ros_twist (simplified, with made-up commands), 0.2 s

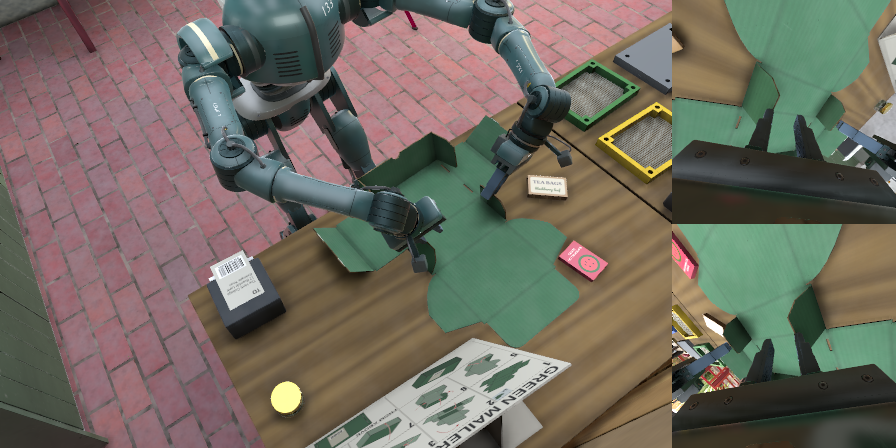R 607 -48 92, -2 51 -86, -20 -84 -50, 30. L 607 124 92, 1 -50 -86, 22 -84 49, 30. Base. Camera 970 -435 957, -49 24 -84, 57 82 -9

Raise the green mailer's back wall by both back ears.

right_twist: {linear: {x: -0.009, y: -0.062, z: 0.049}, angular: {x: -0.40, y: 0.04, z: 0.21}}
right_gripper: {position: 0.040}
left_twist: {linear: {x: -0.031, y: 0.058, z: 0.055}, angular: {x: 0.37, y: 0.14, z: -0.21}}
left_gripper: {position: 0.040}
cmd_vel: {linear: {x: 0.000, y: 0.000}, angular: {z: 0.00}}
